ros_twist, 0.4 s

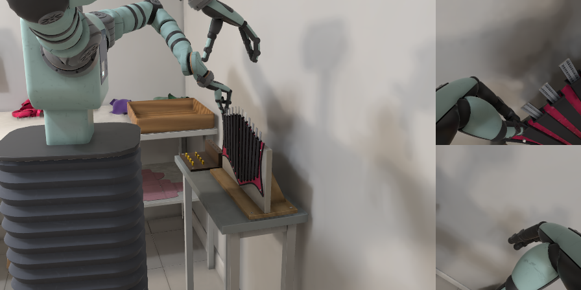R 359 -335 483, 0 0 -100, 100 0 0, 81, tips 13 -10 103, 18 89 104, 3 90 105. L 450 278 232, 11 -9 -99, -96 -26 -8, 0, tips 13 -31 106, 15 -42 105, 6 -37 55. Base. Camera 201 -1249 581, 14 95 -29, 99 -15 0

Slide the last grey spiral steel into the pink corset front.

right_twist: {linear: {x: 0.000, y: 0.000, z: 0.000}, angular: {x: 0.00, y: 0.00, z: 0.00}}
right_gripper: {position: 0.081}
right_thumb: {thumb_x: 0.000, thumb_y: 0.000, thumb_z: 0.000}
right_index: {index_x: 0.000, index_y: 0.000, index_z: 0.000}
right_middle: {middle_x: 0.000, middle_y: 0.000, middle_z: 0.000}
left_twist: {linear: {x: 0.000, y: 0.000, z: 0.000}, angular: {x: 0.00, y: 0.00, z: 0.00}}
left_gripper: {position: 0.008}
left_thumb: {thumb_x: -0.001, thumb_y: 0.024, thumb_z: -0.002}
left_index: {index_x: -0.004, index_y: -0.027, index_z: 0.000}
left_middle: {middle_x: 0.000, middle_y: 0.001, middle_z: 0.006}
cmd_vel: {linear: {x: 0.000, y: 0.000}, angular: {z: 0.000}}
